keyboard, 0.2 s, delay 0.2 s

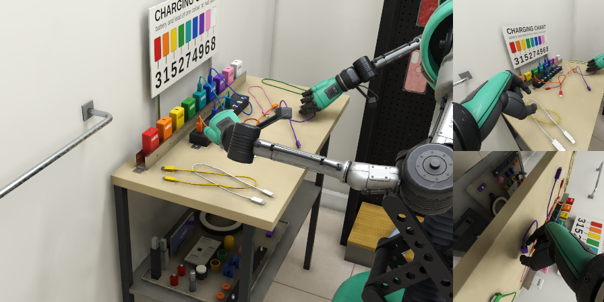R 282 729 1564, -51 60 62, -64 22 -74, 15, tips 15 26 125, 15 67 125, 6 43 75, -10 41 65, -22 39 60. L 43 582 1067, 19 78 59, 54 42 -73, 14, tips 15 -26 125, 15 -68 125, 6 -44 74, -10 -40 66, -22 -39 60. Base. Camera 744, 2 50 87, 100 -4 0

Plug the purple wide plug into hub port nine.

R> x12 thumb 0 3 0 index 1 -4 0 L> x1
